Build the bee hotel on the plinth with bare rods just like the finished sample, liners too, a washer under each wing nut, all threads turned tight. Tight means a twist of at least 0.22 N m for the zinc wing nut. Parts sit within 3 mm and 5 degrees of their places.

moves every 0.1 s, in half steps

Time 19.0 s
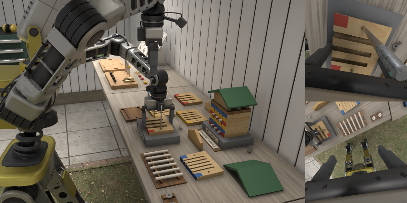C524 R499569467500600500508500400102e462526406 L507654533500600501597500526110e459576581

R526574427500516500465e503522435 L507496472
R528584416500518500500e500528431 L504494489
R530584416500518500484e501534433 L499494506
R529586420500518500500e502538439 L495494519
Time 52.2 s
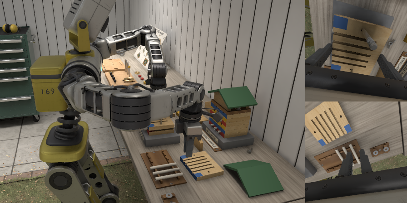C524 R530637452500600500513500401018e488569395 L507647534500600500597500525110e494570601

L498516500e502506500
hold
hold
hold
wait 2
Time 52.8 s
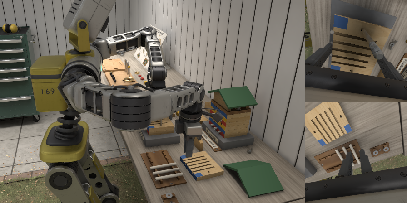C524 R530637452500600500513500401018e488569395 L506649534501600500597499525110e494571601

L503498491
L503498483
L505496473
L507494468
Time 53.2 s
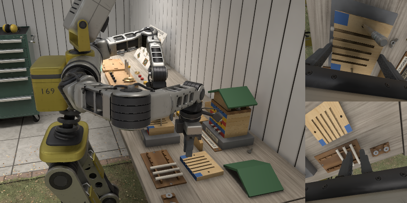C524 R530637453500600500513500401018e488569395 L507649531500600502597500526110e495571598

L503492483
L498492502
L494492513
L493490519498500500500
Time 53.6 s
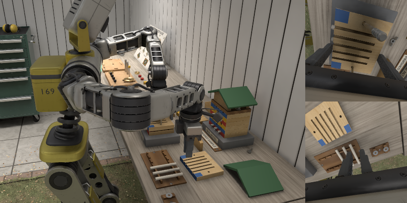C524 R530637452500600500513500401018e488569395 L507648532501600500597499525110e495571599

L495472517
L498446511
L505414505
L510392508
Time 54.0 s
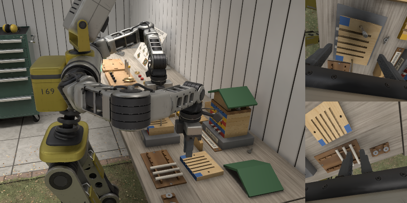C524 R530637452500600500513500401018e488569395 L507634534500600500597500525110e491566603

L522392521e472448515
L536410532500498500500
L555450549500496500500
L570492565500496502500
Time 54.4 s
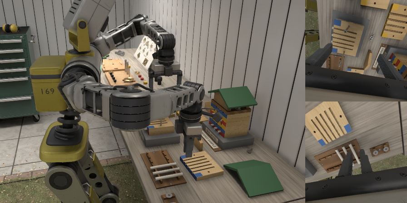C524 R530637452500600500513500401018e488569395 L516619542500600500596500527110e486558607

L577534572500496502500
L578560574502496500500
L575574570502496498500
L572578567500496498500
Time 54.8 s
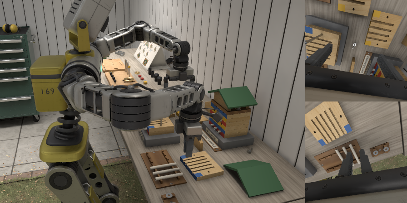C524 R530637452500600500513500401018e488569395 L532631558500600500595500530110e485566611

L569580561500496498500e508538501
L565582558
L560582553502498500500
L551580548500496500500
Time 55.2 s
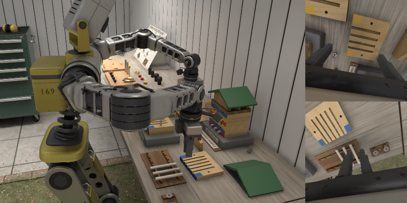C524 R530637452500600500513500401018e488569395 L546648570499600500595501532110e488575610

L536568534
L521554519
L511530506
hold
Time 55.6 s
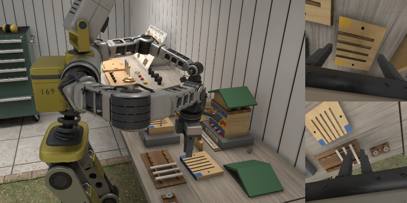C524 R530637452500600500513500401018e488569395 L550657574499600500594501533110e490582608

hold
hold
L506512501484500501500
L513522502470498501500
L509524505476498500500
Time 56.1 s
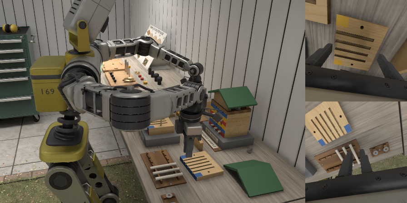C524 R530637452500600500513500401018e488569395 L551660574499599489594505533110e489585609

L502518500
L495512497
L493506497
L494504499503500495500
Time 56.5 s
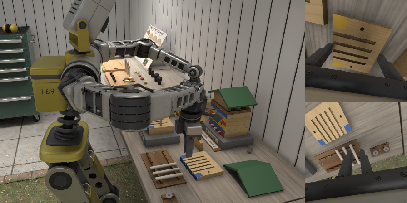C524 R530637452500600500513500401018e488569395 L551663574499599485594506533110e488587610

L493504497505500493500
L493506497505500495500
L496510499510500498500
L498510498518500501500
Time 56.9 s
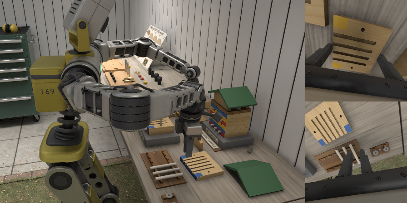C524 R530637452500600500513500401018e488569395 L550663573503599489594501533110e488586611

L498506498523500504494
L500504500515500505500
L500502500505500503494
hold
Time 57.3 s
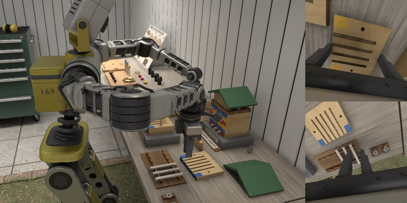C524 R530637452500600500513500401018e488569395 L550664573501600500594499533109e490585607

hold
L498480500
L495452497
L487418486500502500500e490452512
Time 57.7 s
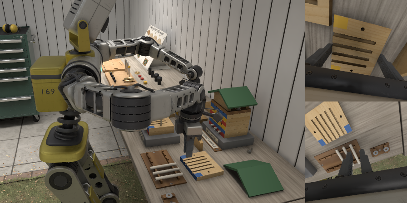C524 R530637452500600500513500401018e488569395 L549659573500600500594500533109e490583608

L473400472e488444512
L459396460500502500500e484442513
L449402452
L440410445500504502500
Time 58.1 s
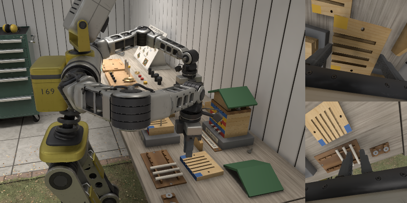C524 R530637452500600500513500401018e488569395 L541638565501600500595499532109e486571611

L432420437500504502500
L427428431500504500500
L425434430500504500500
L425440428
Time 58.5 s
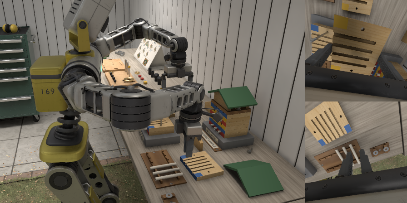C524 R530637452500600500513500401018e488569395 L526623551501600501596499529109e485562611

L425446428498504502500e504458475
L427460429498504502500
L432476437500504500500
L451506454
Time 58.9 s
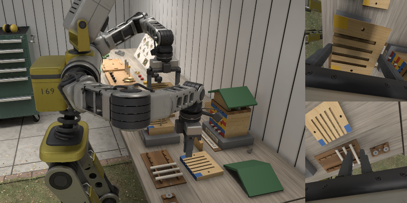C524 R530637452500600500513500401018e488569395 L510614537501600501596499526109e486555605

L471532473
L488544488498502502500
L495538495
L500522500
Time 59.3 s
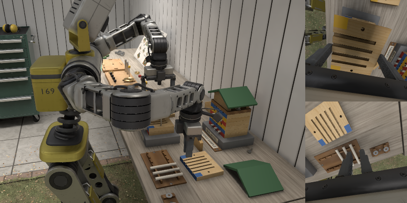C524 R530637452500600500513500401018e488569395 L506621533500600500597500525110e489557602

hold
hold
hold
L495498497
